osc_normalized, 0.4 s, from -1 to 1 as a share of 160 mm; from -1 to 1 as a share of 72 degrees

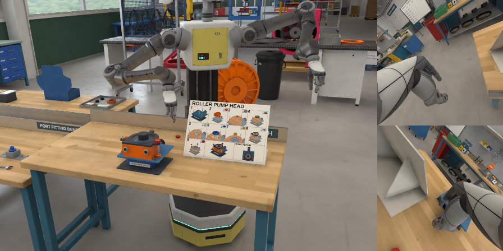R 367 -266 1018, -1 1 -100, 100 -6 -1, 25, tips 14 22 134, 17 80 135, 7 47 80, -11 44 71. L 485 477 1160, 0 -1 -100, -100 0 0, 24, tips 14 -23 134, 16 -79 135, 7 -47 80, -11 -44 72. Base. Camera 2111 -486 1638, -92 16 -35, 18 98 -2

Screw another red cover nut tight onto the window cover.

[-0.117, 0.038, -0.056, 0.001, -0.003, 0.064, 0.52, 0.000, 0.000, 0.000, 0.000, 0.000, 0.000, 0.000, 0.000, 0.000, 0.000, 0.000, 0.000, 0.000, 0.002, -0.001, 0.000, 0.000, 0.000, 0.53, 0.000, 0.000, 0.000, 0.000, 0.000, 0.000, 0.000, 0.000, 0.000, 0.000, 0.000, 0.000, 0.000, 0.000, 0.000]
